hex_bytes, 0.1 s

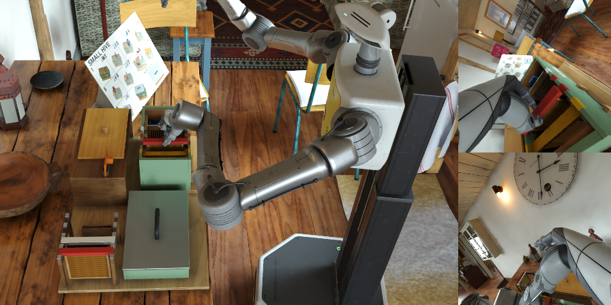R -87 808 1601, 8 37 -93, -97 -18 -15, 104, tips 9 -10 133, 25 112 135, 7 113 135, -11 113 131. L -138 1196 1389, -40 92 -1, 8 3 -100, 5, tips 16 -35 135, 17 -65 135, 7 -49 68, -11 -47 60. Base. Camera 1379, 4 67 75, 100 -6 0

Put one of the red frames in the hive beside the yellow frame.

80080080080080080000080080080080080080080080080080080080081E7FD840800800800FFF800800800800800800800800800800800800800800800
